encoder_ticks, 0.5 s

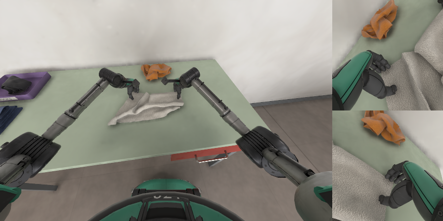R joints 47 16 -42 81 19 -70 30, 618 -66 817, 1 1 -100, 99 14 1, 46, tips 14 17 124, 21 78 125, 4 78 125, -12 78 121, -27 81 109. L joints 45 34 -38 86 37 -64 17, 611 190 817, 0 0 -100, -97 24 0, 46, tips 15 -15 124, 20 -77 126, 4 -77 125, -12 -79 122, -27 -81 109. Torso joints 244. Base. Head 0 46. Camera 132 0 1289, 60 0 -80, 0 -100 0
2588,2225,1574,2970,2261,1246,2392,46,14,17,124,21,78,125,4,78,125,-12,78,121,-27,81,109,2560,2433,1611,3030,2472,1318,2236,46,15,-15,124,20,-77,126,4,-77,125,-12,-79,122,-27,-81,109,244,0,0,2048,2048,2568

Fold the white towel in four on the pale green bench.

2588,2224,1573,2966,2261,1248,2392,33,15,23,124,21,70,126,4,71,125,-12,70,121,-27,74,109,2560,2431,1609,3026,2472,1317,2235,32,15,-22,125,21,-69,125,4,-70,125,-12,-69,122,-28,-74,109,244,0,0,2048,2048,2568
